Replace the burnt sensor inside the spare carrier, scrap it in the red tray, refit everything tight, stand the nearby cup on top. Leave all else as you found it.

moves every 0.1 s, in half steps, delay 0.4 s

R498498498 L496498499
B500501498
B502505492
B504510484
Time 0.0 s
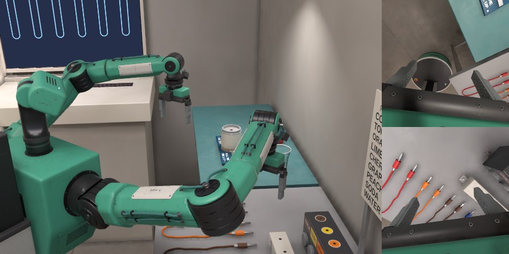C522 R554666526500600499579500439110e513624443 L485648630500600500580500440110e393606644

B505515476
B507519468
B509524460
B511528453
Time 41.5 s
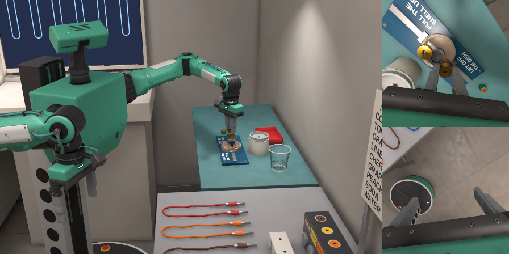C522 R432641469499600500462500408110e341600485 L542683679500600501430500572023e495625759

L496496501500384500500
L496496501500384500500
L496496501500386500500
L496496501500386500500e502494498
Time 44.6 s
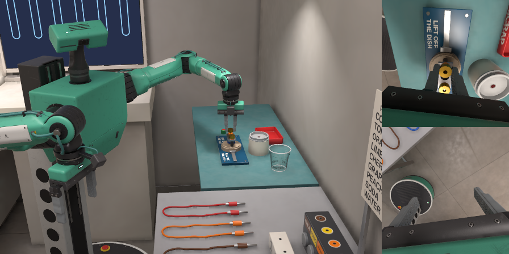C522 R432641469499600500462500408110e341599485 L542682680500600500600500492023e494623760

L509480517500582500500
L514482524500594500500
L517490532500598500500e493502507
L520500535502600500500e491502510
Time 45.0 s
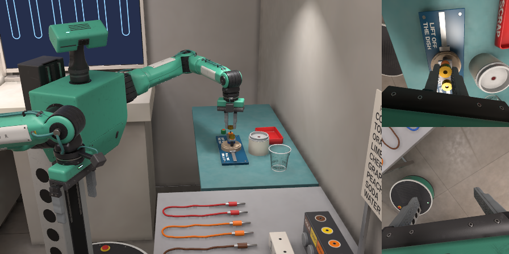C522 R432641469499600500462500408110e341599485 L542678680500600500597500474023e494623760

L520516537502600498500e489504510
L520534535500600500500e493514507
L517556530500600500500e493514507
L514574524500596500500
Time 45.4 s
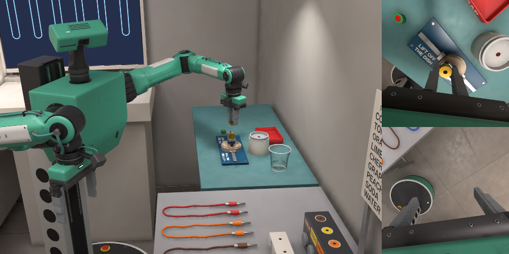C522 R432641469499600500462500408110e341599485 L545676685499600500559500419023e493623761

L507578515500580498500
L503568508500558500500
L501548504500532500500
L498528502500514500500
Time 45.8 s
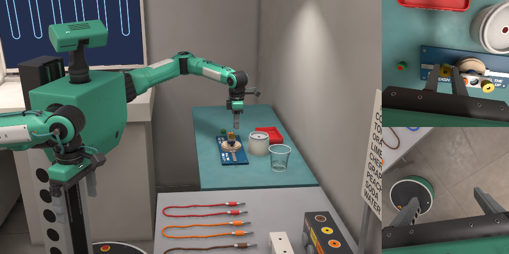C522 R432641469499600500462500408110e341599485 L549685692499600500491500400023e491625763

L498512500
L496504501500502498512
hold
L498498500500500500500
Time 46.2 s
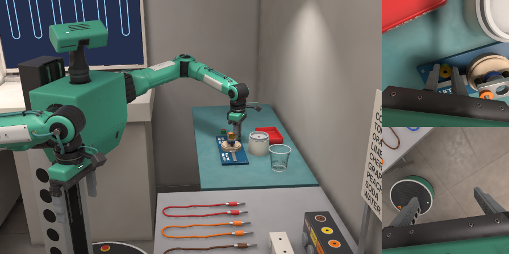C522 R432641469499600500462500408110e341599485 L550698693499600500456500410023e491629763

hold
hold
hold
hold
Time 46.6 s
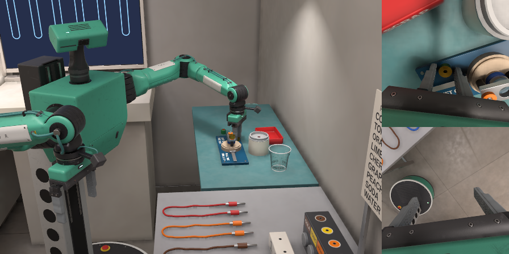C522 R432641469499600500462500408110e341599485 L550699693500600500455500411035e491629764

hold
L498476500500504500500
L498450500500516500500
L497426496500550500500
L495416493500584500500e503478495
L493418483500604500500e509476490
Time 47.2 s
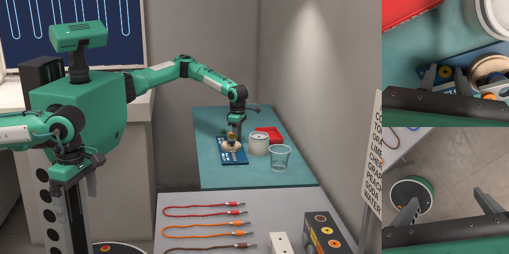C522 R432641469499600500462500408110e341599485 L550699693499600500455500411035e491629763

L492428477502610500500e512480488
L489444469502610500500e517486483
L486456466500610500503e519488481
L485468460500610500500e521486478
